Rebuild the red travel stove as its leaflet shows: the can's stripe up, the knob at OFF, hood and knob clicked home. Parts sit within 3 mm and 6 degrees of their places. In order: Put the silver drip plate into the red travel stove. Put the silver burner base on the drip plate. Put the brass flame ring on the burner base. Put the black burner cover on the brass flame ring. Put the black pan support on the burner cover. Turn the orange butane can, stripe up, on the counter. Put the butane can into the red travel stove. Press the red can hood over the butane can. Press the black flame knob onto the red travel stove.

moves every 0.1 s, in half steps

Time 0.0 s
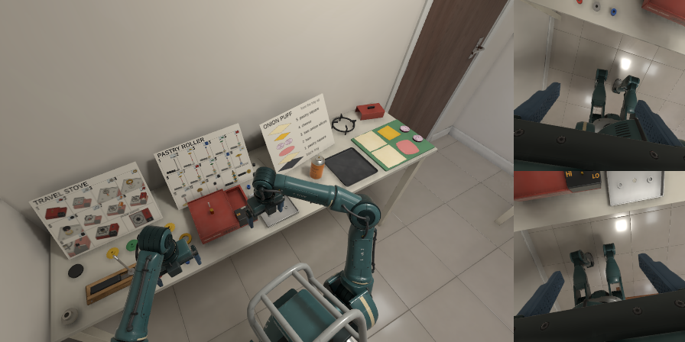C549 R499709372500600500586500551110e570670354 L434697321501600500585499552110e426671252

hold
R500496500 L500496500
R500484500e500484500 L500484500e500484500
R500468500e500466500 L500468500e500466500
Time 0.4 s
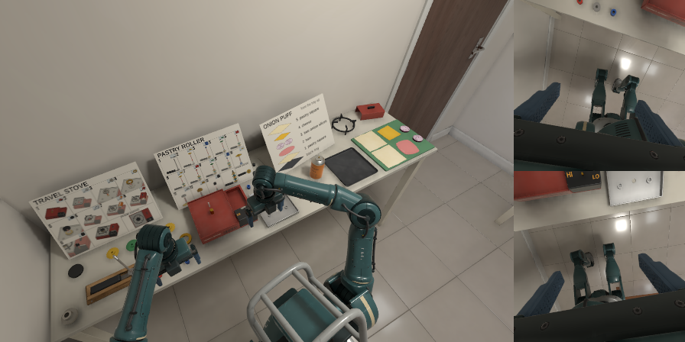C549 R499706372500600500586500551110e570669354 L434694321501600500585499552110e427670252

R500454500e500456500 L500454500e501456502
R500448500e497456499 L500448500e503456503
R500450500e497458499 L500450500e503456503
R500458500e500458500 L500458500e500458500
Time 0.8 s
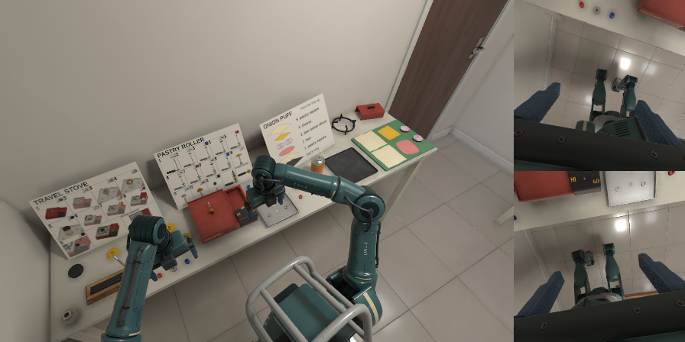C549 R499696372500600500586500551110e569659354 L434685321501600500585499552110e427660253

R500462500e500458500 L500460500e499458498
R500458500e500458500 L500458500e500458500
R500458500e500458500 L500458500e500458500
R500462500e501460502 L500462500e497460499
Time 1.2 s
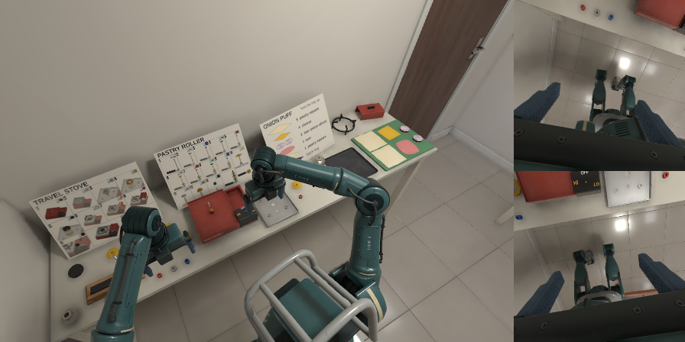C549 R499686372501600500586499551110e569650354 L434675321501600500585499552110e427651253

R500472500e503460503 L500472500e494462495
R500486500e503474501 L500486500e496476495
R500496500
hold
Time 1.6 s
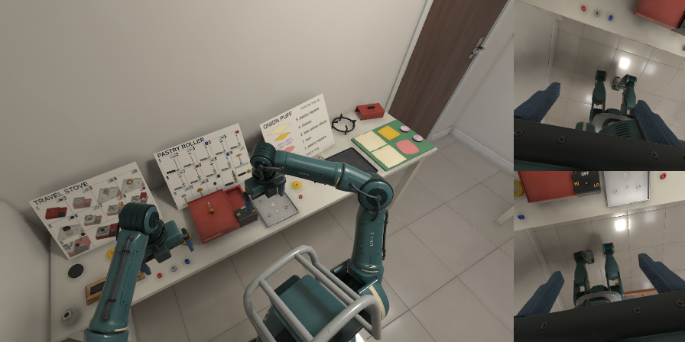C549 R499684372501600500586499551110e570645354 L434672321501600500585499552110e426646252

hold
hold
R506524506500512500460e510514520
R512552517500528500460e522520529
R520580529500550500460e530528535
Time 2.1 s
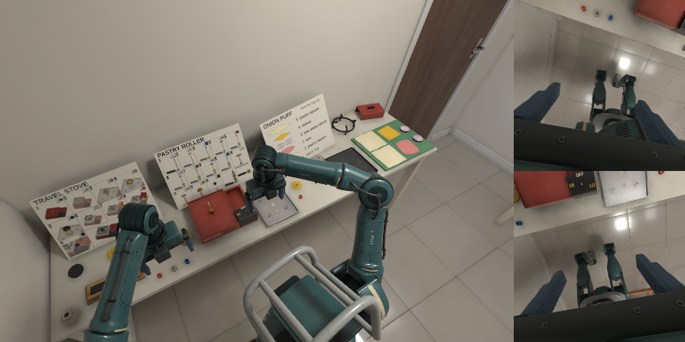C549 R500689374501600500591499542099e572647357 L434672321501600500585499552110e426646252

R525596538500568500460e535538544
R529604545501576502460e537544545
R534604554501578502460e537548545
R536602562500578500460e534558548
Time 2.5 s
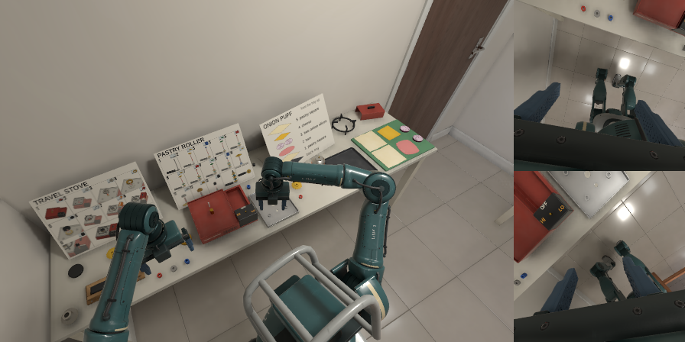C549 R506711383500600500599500490063e580656366 L434672321501600500585499552110e426646252

R538598566500578500468e530558543
R538596568500578500500e529558539
R538594568500578500500e529564539
R534598562501576502500e525572538
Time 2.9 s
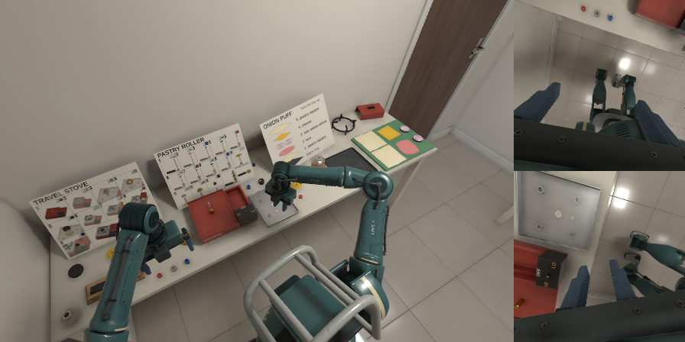C549 R513729396501600500582499443031e586669376 L434672321501600500585499552110e426646252

R528602556501570502500e518564530
R519602540500550500500e508558525
R512594524502528499500e503554522
R506572511502514499500
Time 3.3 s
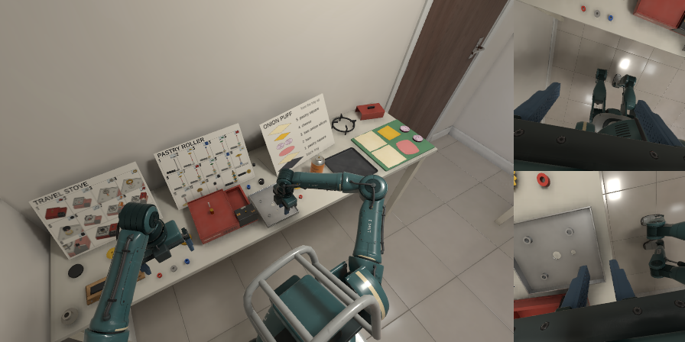C549 R518751406500600499550499413031e588683382 L434672321501600500585499552110e427646252

R504548505
R501530502
R500518500
hold
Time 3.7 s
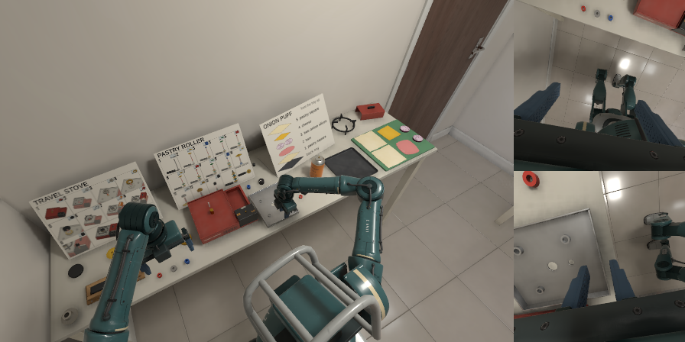C549 R519762407500600500546500411031e588686383 L434672321501600500585499552110e427646252

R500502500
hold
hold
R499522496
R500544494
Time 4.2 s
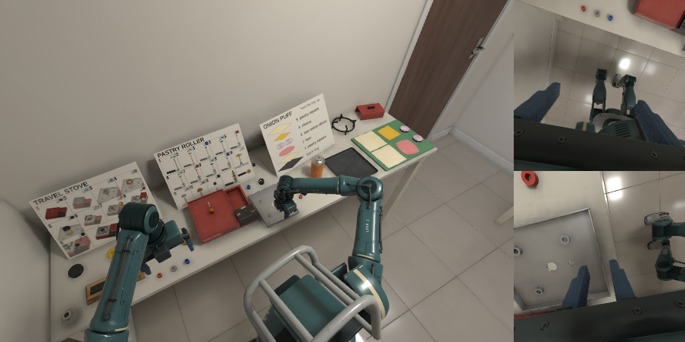C549 R519763407500600500546500411031e588687383 L434672321501600500585499552110e427646252

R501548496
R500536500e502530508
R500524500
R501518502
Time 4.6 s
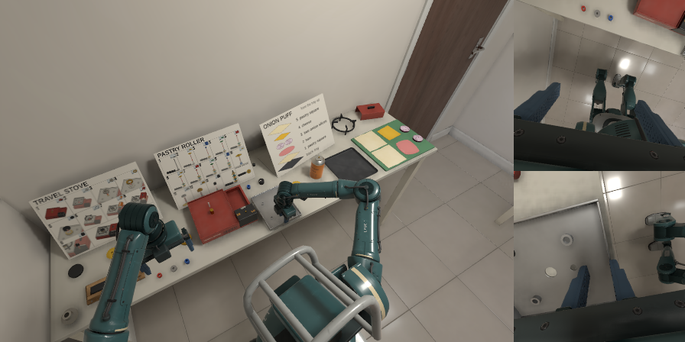C549 R519770406500600500547500411031e587692385 L434672320501600500585499552110e427646252

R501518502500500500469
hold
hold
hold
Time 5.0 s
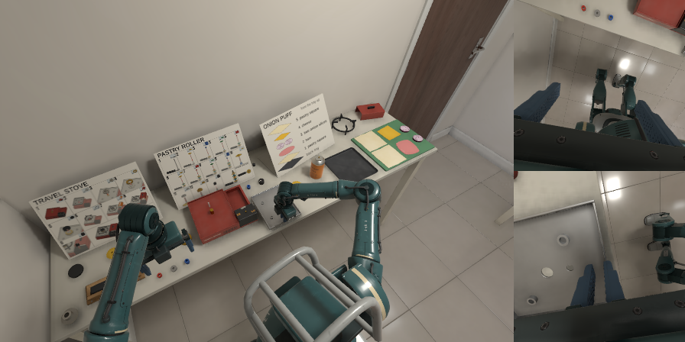C549 R519770405500600500547500412010e587692385 L434672320501600500585499552110e426646252

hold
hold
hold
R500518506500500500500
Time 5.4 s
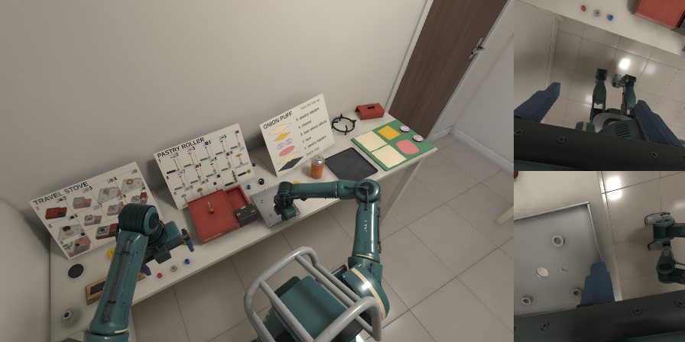C549 R519770406500600500547500411000e587692385 L434672320501600500585499552110e426646252

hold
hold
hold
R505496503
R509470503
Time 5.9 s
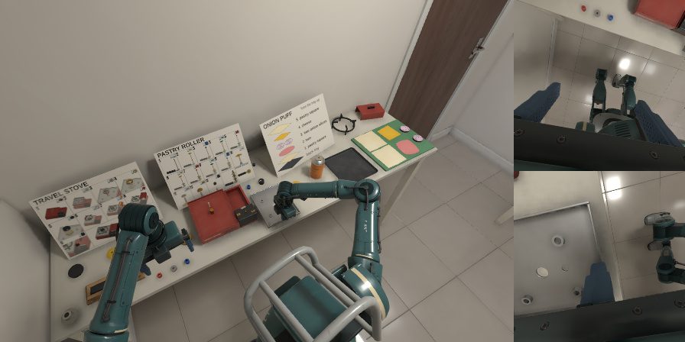C549 R519770406500600500547500411000e588692385 L434672320501600500585499552110e427646252

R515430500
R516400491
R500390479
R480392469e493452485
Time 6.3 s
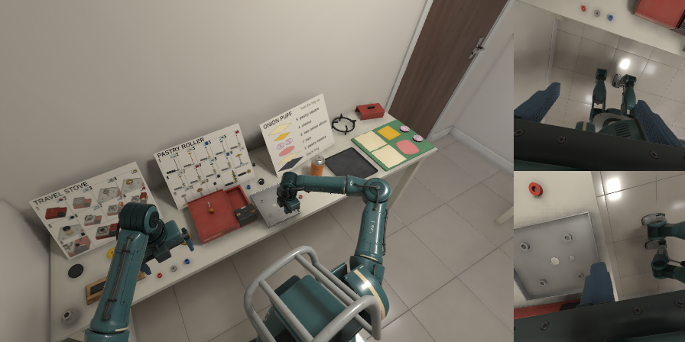C549 R521752404500600500546500411000e593686382 L434672321501600500585499552110e427646252

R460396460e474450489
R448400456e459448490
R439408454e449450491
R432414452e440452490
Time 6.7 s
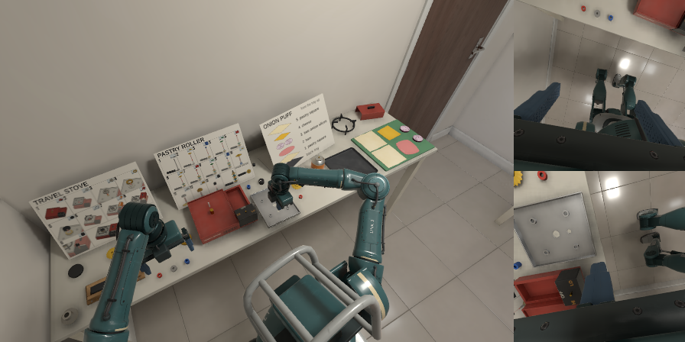C549 R513732397500600500546500411000e585675379 L434672321501600500585499552110e426646252

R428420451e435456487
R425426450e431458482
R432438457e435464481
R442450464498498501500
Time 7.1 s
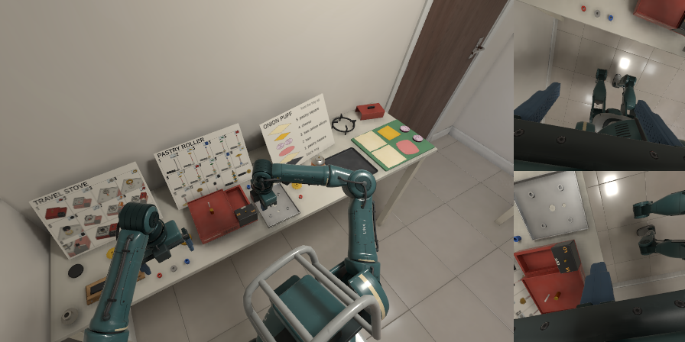C549 R496714385501600500546500411000e570666375 L434672321501600500585499552110e427646252

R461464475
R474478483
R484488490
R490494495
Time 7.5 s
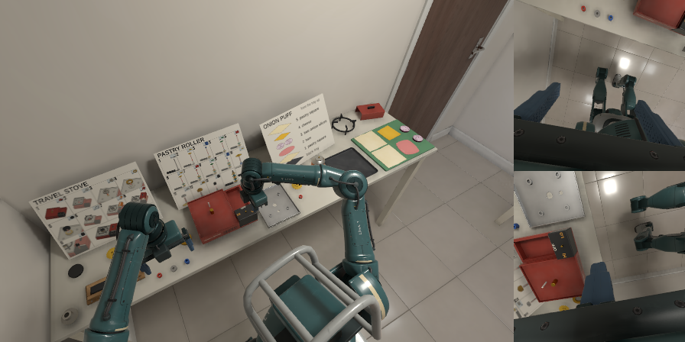C549 R489708381500600500547500412000e563663373 L434672321501600500585499552110e427646252

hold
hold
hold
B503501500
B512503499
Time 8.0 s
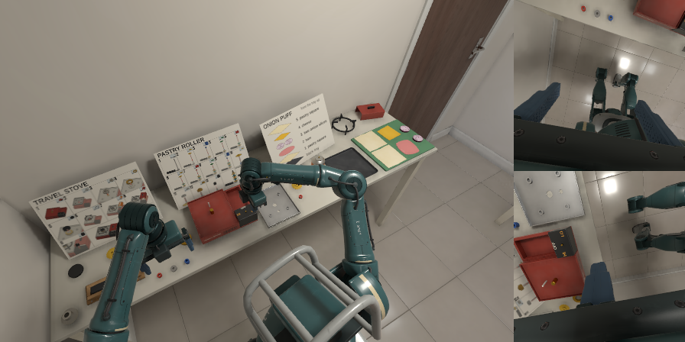C549 R488708381500600500547500412000e563663374 L434672321501600500585499552110e426646252

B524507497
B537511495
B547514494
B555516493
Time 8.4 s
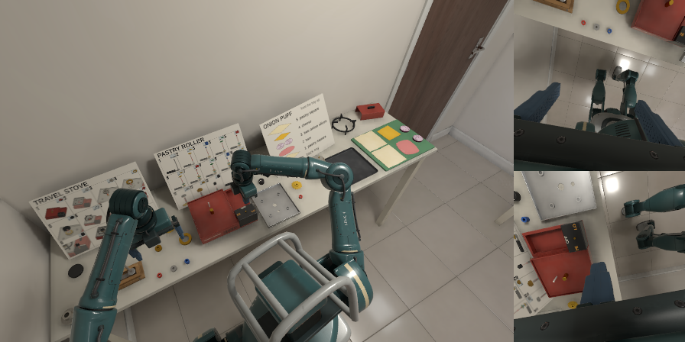C549 R479708391500600500546500411000e553663383 L424672332501600500586499551110e415646264

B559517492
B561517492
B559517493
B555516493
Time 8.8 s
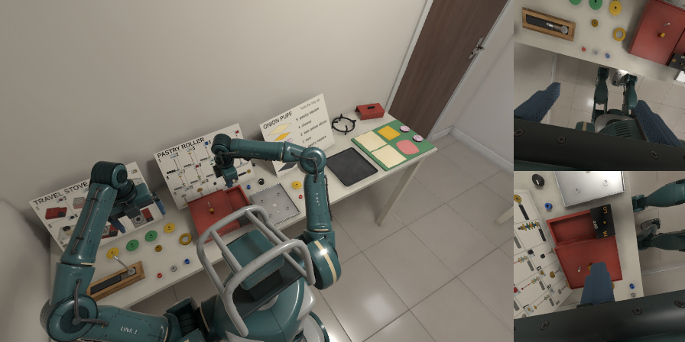C549 R464708409500600500544500410000e536663401 L408672351501600500587499549110e395646285

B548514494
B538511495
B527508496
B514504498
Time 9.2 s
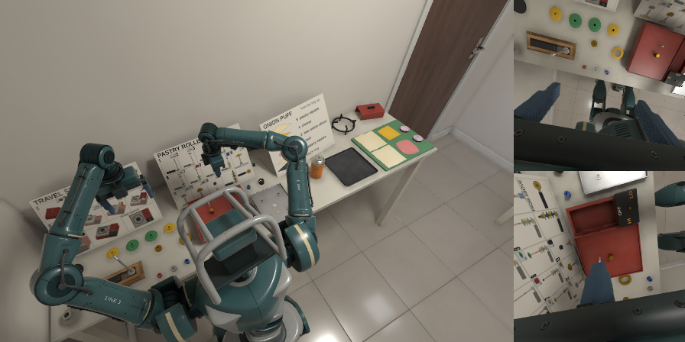C549 R450708425500600499542499409000e525663413 L393672368501600499588499547110e382646299

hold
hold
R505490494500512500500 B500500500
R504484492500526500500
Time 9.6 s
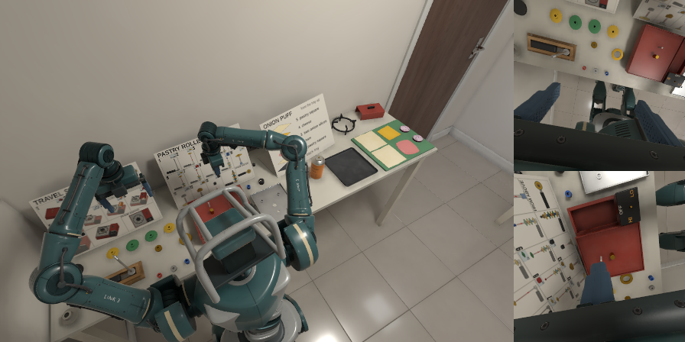C549 R451707424500600500539500408000e524663414 L393672368501600500588499547110e382646300

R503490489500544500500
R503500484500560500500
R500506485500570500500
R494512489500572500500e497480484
